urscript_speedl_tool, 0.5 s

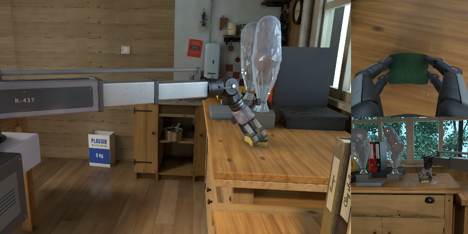R 335 348 1130, 56 82 10, 17 0 -98, 68, tips 19 -44 147, 18 40 147, -18 39 147, -18 -45 147. Camera 376, 1 23 97, 100 -2 0

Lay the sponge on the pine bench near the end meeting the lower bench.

speedl(in_tool([-0.011, 0.022, -0.008, 0.00, 0.00, 0.00]), a=5)
rq_move(121)
set_thumb([0.000, 0.003, 0.000])
set_index([0.000, 0.002, 0.000])
set_middle([0.000, 0.008, 0.000])
set_ring([0.000, 0.005, -0.001])
